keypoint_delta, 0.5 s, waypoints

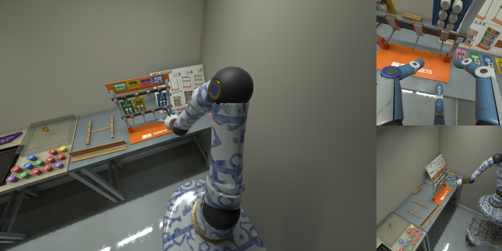R -118 591 576, -33 58 74, 94 27 21, 68, tips 0 -42 146, 36 21 147, -36 21 146. Base. Head -22 48. Camera 739, 0 74 67, 100 0 0

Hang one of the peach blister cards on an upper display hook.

R650515636533595411546562419t500500500i500500500m500500500 B500500500
